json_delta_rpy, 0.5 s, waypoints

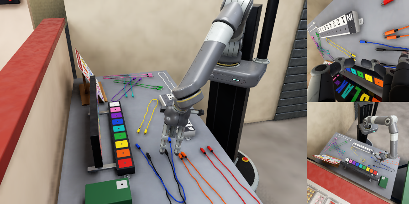R 576 -58 934, -39 -44 -81, 73 38 -56, 16, tips 0 -21 158, 30 122 159, 0 18 160, -30 125 157. Base. Camera 1370 367 1535, -74 -47 -48, -53 85 -1

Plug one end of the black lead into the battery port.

{"arm": {"position": {"x": 22.8, "y": 12.7, "z": -0.8}, "rotation": {"roll": 23.4, "pitch": 13.3, "yaw": 37.1}, "thumb": {"thumb_x": 0.0, "thumb_y": 0.6, "thumb_z": -0.3}, "index": {"index_x": 0.0, "index_y": 2.9, "index_z": -2.5}, "middle": {"middle_x": 0.0, "middle_y": 0.5, "middle_z": 0.4}, "ring": {"ring_x": 0.0, "ring_y": -0.2, "ring_z": 0.2}}, "base": {"forward": 0.4, "left": 0.0, "turn_left": 0.0}}
